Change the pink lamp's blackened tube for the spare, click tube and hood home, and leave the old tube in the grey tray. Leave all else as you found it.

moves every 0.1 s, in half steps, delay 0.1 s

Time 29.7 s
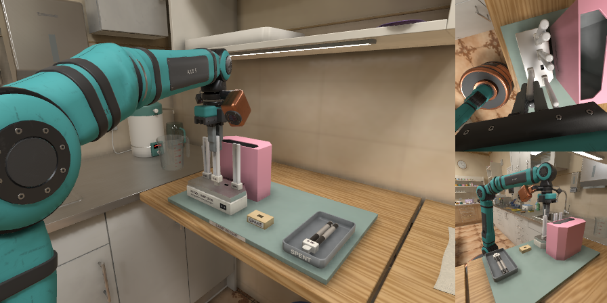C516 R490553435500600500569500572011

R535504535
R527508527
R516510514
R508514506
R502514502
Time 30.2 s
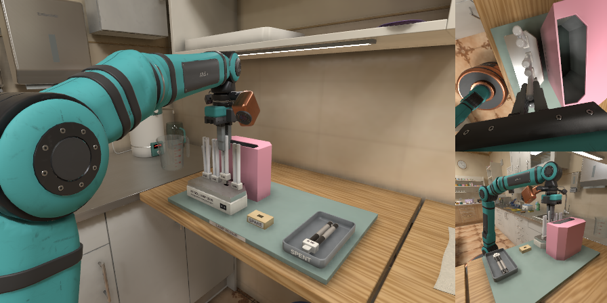C516 R497554441500600500569500572011

R500516500
hold
hold
hold
hold
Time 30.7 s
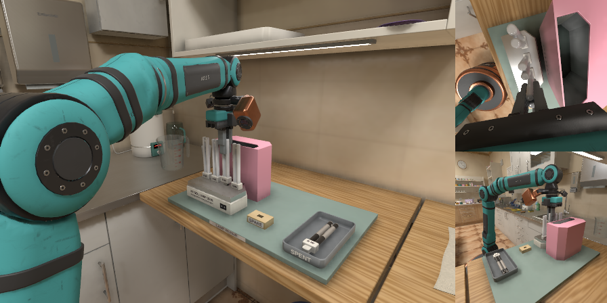C516 R497557442500600500569500572011

R498508498
R498516498
R498524498
R500526498
R500522498
hold
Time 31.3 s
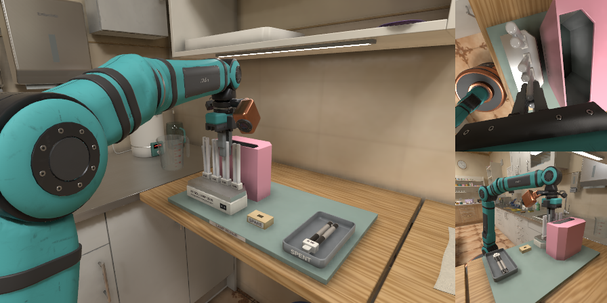C516 R497559441500600501569499572011

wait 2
R500514500
R500508500
R500500500
R500494498
hold
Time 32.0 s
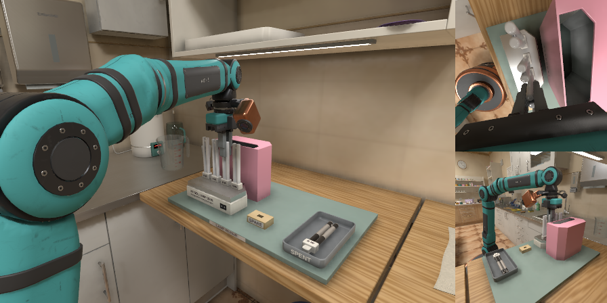C516 R497559442500600500569500572011

R500492498
hold
hold
hold
R498492498500500500523
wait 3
R500492498500500498500
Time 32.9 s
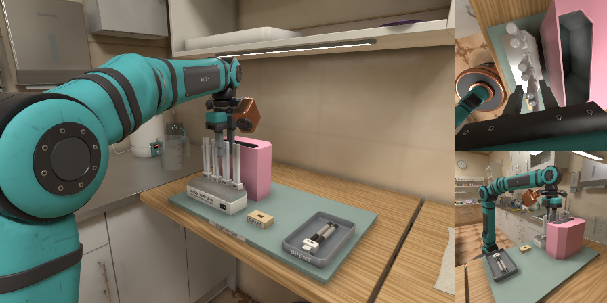C516 R497558442500600500569500572034

R500476498500500494500
R500448498502500488520
R500416498503502480500
R504404504505502472515
R512408518507504466500
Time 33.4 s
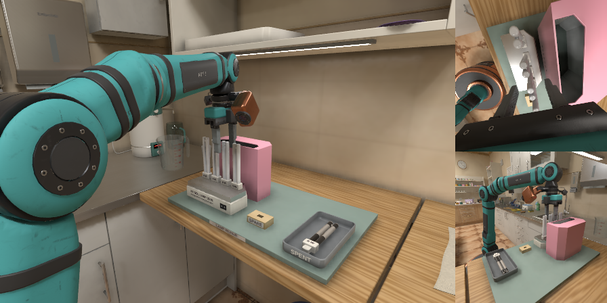C516 R497553442504600501569496572054

R523430539507504462516
R533454559509506458500
R542472571509506456515
R544480577509508454500
R544484575509508456510
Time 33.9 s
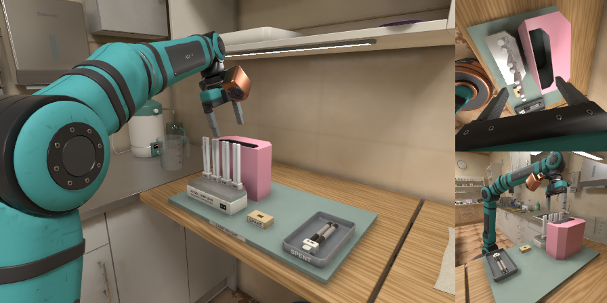C516 R501540449528596505568477570100

R538486567509506460500
R529488551507504470500
R517492528505502480500
hold
hold
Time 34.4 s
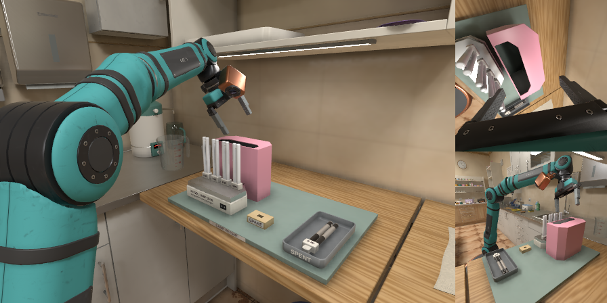C516 R508538461549587507563459566110

hold
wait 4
R502498498
hold
hold
hold
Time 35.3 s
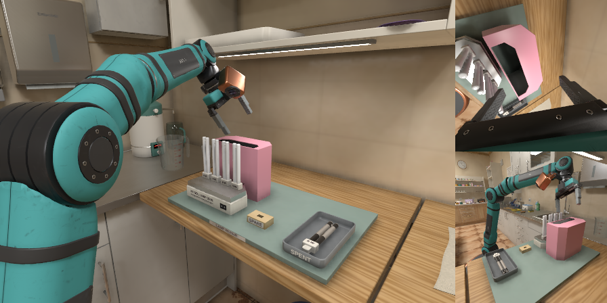C516 R509538462551585508562457565110

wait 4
R502516500496500506500
R508538502490500512500
R514570506479500521500
R518590510475500527500
R516592508475498535500
R510586506477496543500
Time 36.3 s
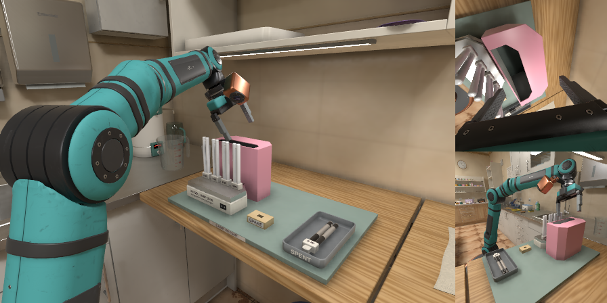C516 R510548463542591499566470569110

R504572500485496548500
R502566500493496552500
R500566498503496550500
R500564498511498546500
R500556498515498534500
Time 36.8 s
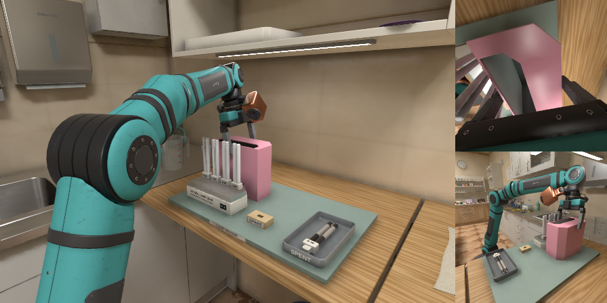C516 R512563464513599493569496572110

R500540498513500524500
R498524498
hold
hold
R498500498502500500460
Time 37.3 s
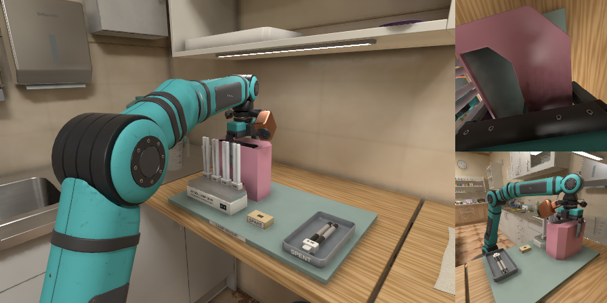C516 R512570464500600499569501572110

R498498498500500500460
R500498498500500500460
R500496498500500500490
R500496498500500500490
R500496498500500500490
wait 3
